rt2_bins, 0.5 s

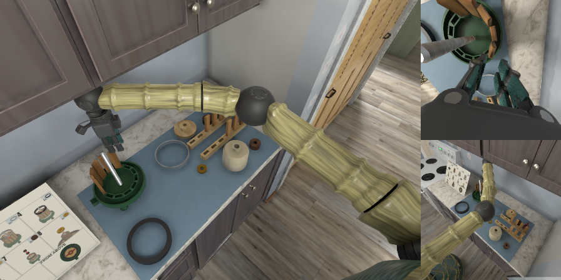R 957 24 225, 0 -2 -100, 84 -54 1, 26. Base. Camera 336 187 923, 42 -46 -78, -74 -68 0

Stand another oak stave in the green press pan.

0 109 43 121 128 129 157 196 128 128 128
